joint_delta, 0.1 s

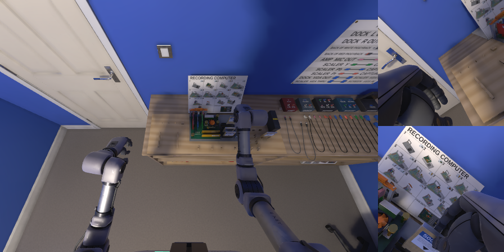R joints 20 3 88 4 -70 0, 602 -293 226, 4 0 -100, 100 1 4, 3, tips 14 37 123, 21 55 125, 5 55 125, -12 42 56, -28 39 51. L joints -15 20 130 11 -77 15, 391 330 247, 0 0 -100, -100 -3 0, 21, tips 15 -29 125, 22 -65 125, 5 -64 125, -11 -40 66, -27 -37 59. Torso joints 776. Base. Head 0 66. Camera 220 0 926, 41 0 -91, 0 -100 0

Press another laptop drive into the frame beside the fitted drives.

R491489437488573501497t506538478i498478489m500479488r500500500l500500501 L500500500501500500499t500500500i500500500m500500500r500500499l500500500
